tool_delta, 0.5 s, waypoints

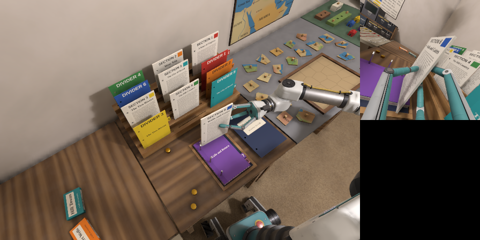R 106 718 437, -94 1 -35, -35 -5 94, 0, tips 0 -9 199, 5 4 199, -3 3 199. Base. Camera 1607, -7 84 54, 100 9 0

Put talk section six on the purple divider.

R506496499500496513541t500527488i468480481m531480481 B500500500
